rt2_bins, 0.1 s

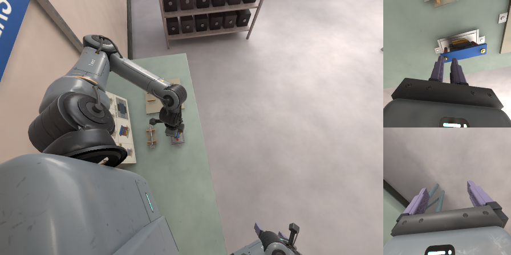R 398 -280 52, 18 14 -97, 68 -73 1, 94. L 231 307 115, 0 0 -100, 68 73 0, 20. Base. Head 62 69. Camera 186 49 832, 17 32 -93, 88 -47 0

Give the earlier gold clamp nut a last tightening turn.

0 128 128 128 128 128 128 0 128 127 126 128 128 169 200 128 128 128 128 128
